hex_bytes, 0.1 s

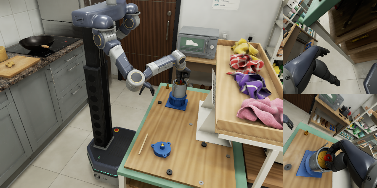R 269 655 1215, 0 100 -1, 56 1 83, 19, tips 14 30 124, 24 64 125, 7 63 125, -10 40 63, -21 39 57. L 63 986 1572, 0 100 0, -100 0 1, 96, tips 15 12 123, 21 -106 124, 4 -106 125, -13 -107 122, -28 -104 102. Base. Camera 1655, 1 53 85, 100 -2 0

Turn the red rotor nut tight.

7FD8057FC80E800A3BF3F8008008008008008007F77F37F9800800800800800800800800800800800800000800800800800800800800800800800800800800800800800800800
